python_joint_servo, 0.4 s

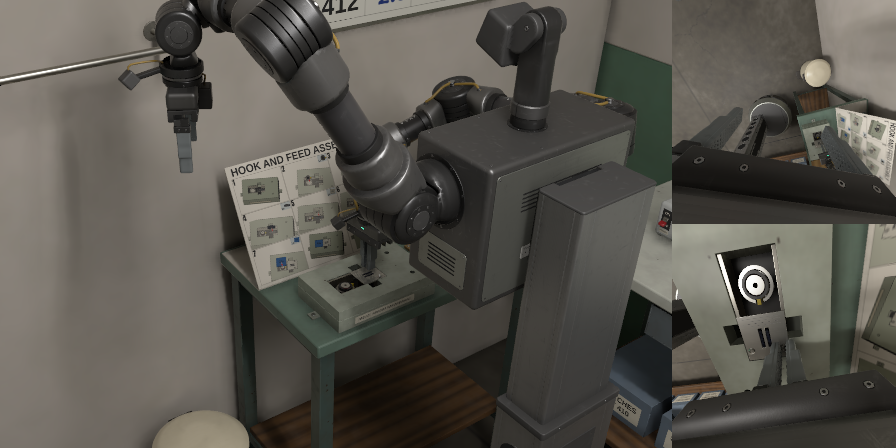R joints 81 -2 -109 85 -71 -7 83, 468 -2 66, 0 0 -100, 100 7 0, 8. L joints 3 147 3 107 -73 55 -5, 345 495 548, 0 0 -100, 86 -51 0, 110. Torso joints 818. Base. Camera -824 1043 1169, 69 -51 -52, -58 -81 2
right.servo_j([1.422, -0.028, -1.895, 1.477, -1.240, -0.118, 1.443])
right.gripper.move(0.008)
left.servo_j([0.048, 2.563, 0.045, 1.861, -1.274, 0.966, -0.087])
left.gripper.move(0.110)
torso.move(0.818)
base.move(0.000, 0.000, 0.000)

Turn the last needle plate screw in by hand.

right.servo_j([1.404, -0.024, -1.865, 1.467, -1.267, -0.135, 2.357])
right.gripper.move(0.006)
